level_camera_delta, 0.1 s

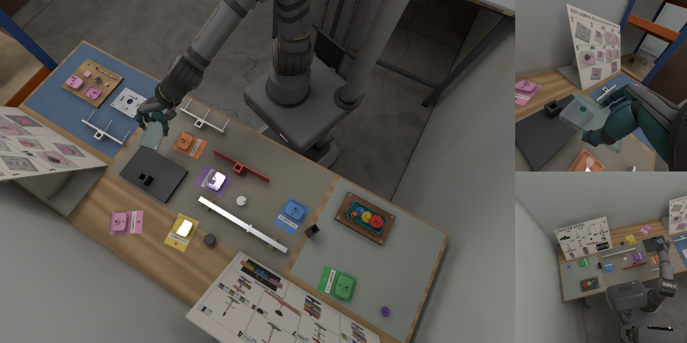R -301 693 360, -11 91 -39, -96 -1 27, 32, tips 13 9 105, 13 70 105, 5 37 53. Base. Camera 1640, -2 95 32, 100 2 0

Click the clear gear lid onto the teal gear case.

R539500445500485499485t501518498i501483498m500500500 B500500500
